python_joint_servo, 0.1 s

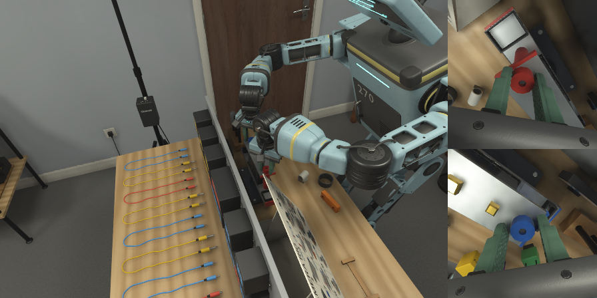R joints 102 25 -83 87 -99 92 13, 535 -112 177, 0 0 -100, 74 -68 0, 37. L joints 106 17 -91 81 85 -87 -73, 536 58 176, 1 0 -100, 68 -73 1, 26. Torso joints 451. Base. Camera 790 719 937, -12 -73 -68, -96 25 -9
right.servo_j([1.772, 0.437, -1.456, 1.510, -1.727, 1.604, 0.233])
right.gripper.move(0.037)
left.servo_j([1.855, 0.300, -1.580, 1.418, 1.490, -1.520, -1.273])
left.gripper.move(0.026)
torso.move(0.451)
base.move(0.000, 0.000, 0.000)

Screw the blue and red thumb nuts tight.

right.servo_j([1.772, 0.437, -1.456, 1.511, -1.727, 1.604, 0.234])
left.servo_j([1.854, 0.304, -1.580, 1.428, 1.482, -1.515, -1.388])
left.gripper.move(0.000)
